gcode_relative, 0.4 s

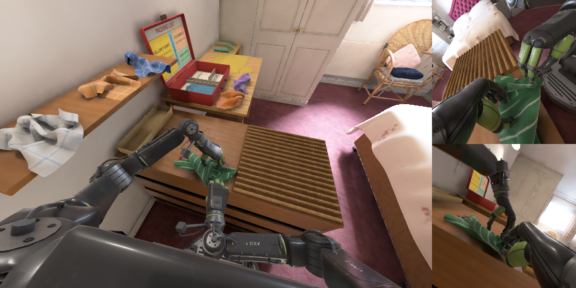R 338 85 729, 61 21 -76, 78 -4 62, 0, tips 15 47 121, 21 58 126, 4 54 124, -13 51 122, -27 53 109. L 439 112 729, -8 7 -99, -3 100 8, 44, tips 15 -17 125, 21 -77 125, 4 -76 125, -12 -77 121, -28 -79 109. Base. Head 12 50. Camera 97 17 1310, 63 13 -77, 21 -98 0

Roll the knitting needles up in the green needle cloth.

T2 G91 G1 X0.8 Y3.1 Z-1.9 A1.5 B-0.1 C0.5 S14.0
T2 M100 (thumb) 2.4 -23.2 -5.2
T2 M100 (index) -0.5 10.9 -2.0
T2 M100 (middle) 0.0 6.2 -1.0
T2 M100 (ring) 0.0 5.1 0.0
T2 M100 (little) 0.9 5.9 0.0
